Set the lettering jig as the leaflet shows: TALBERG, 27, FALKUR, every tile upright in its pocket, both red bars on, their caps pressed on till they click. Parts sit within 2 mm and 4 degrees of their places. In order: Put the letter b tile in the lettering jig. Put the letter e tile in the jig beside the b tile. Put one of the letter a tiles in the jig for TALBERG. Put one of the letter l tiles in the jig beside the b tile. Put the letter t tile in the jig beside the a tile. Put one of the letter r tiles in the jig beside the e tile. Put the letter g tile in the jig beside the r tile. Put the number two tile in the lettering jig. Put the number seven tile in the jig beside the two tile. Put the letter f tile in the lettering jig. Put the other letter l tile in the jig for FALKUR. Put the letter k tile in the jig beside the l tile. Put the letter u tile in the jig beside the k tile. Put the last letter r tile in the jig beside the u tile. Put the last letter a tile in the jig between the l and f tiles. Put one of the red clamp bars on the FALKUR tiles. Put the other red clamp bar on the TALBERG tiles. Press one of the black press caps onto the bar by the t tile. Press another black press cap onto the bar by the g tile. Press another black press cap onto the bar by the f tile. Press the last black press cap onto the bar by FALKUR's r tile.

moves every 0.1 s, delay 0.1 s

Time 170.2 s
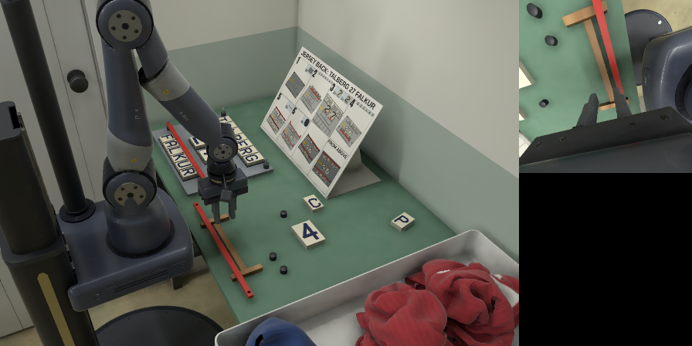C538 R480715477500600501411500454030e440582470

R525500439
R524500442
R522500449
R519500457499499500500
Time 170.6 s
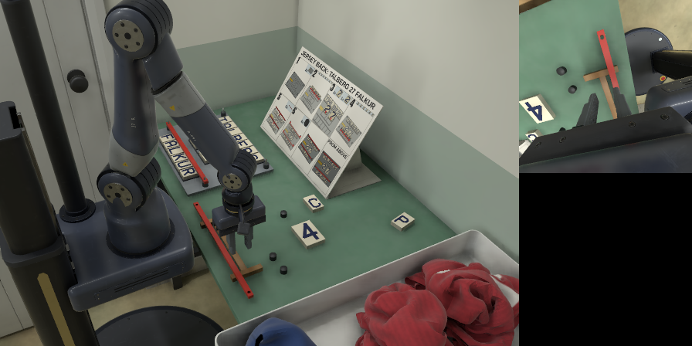C538 R491715452500600501411501454030e448584463

R513503470
R508506482
R505508491
R502507497
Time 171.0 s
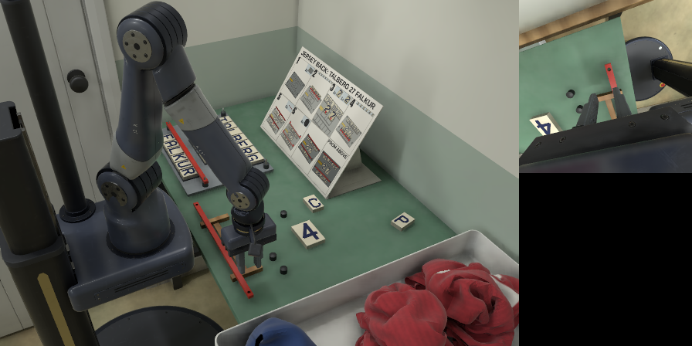C538 R495717441500600501411500454030e454586457

R500504500
hold
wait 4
R500500500
hold
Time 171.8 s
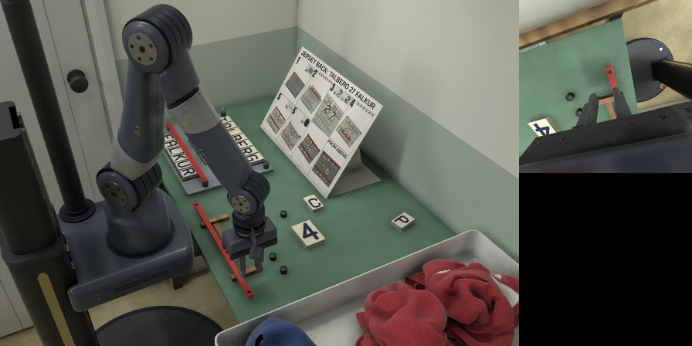C538 R496719440500600500411500454030e457587456

hold
B500504500
B498516500
R499500501 B497531500
B496544499
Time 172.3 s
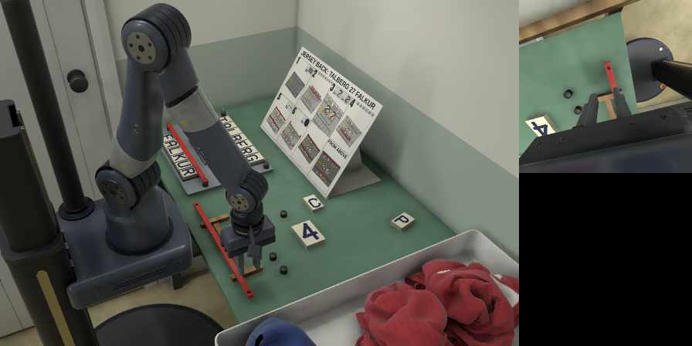C538 R493719444500600501411500454030e455587458

B495550499
B494551499
B495545499
B497534500
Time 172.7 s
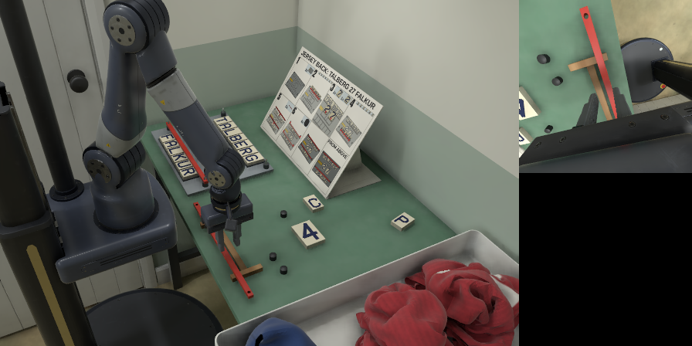C538 R481719462500600500411500454030e444587476

B498520500
hold
hold
hold
